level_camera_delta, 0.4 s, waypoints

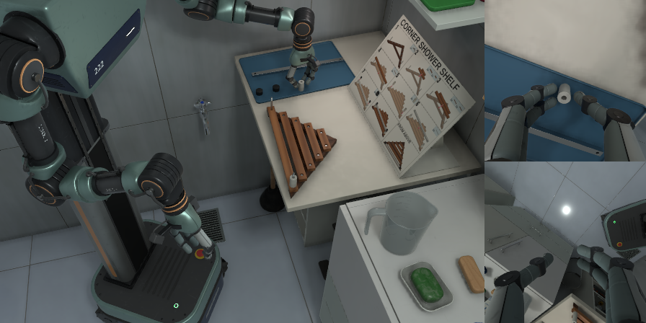R -144 933 552, 21 97 -13, -75 25 61, 36, tips 0 -27 145, 12 26 147, -12 26 147. L 152 1057 1274, 2 100 1, -84 2 -54, 25, tips 0 22 145, 12 -20 146, -12 -20 146. Base. Camera 1098, -4 75 66, 100 5 0

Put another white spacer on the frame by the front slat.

R500500500500500500501t500500500i500500500m500500500 L499504501500500500499t500498500i500502500m500502500 B500500500
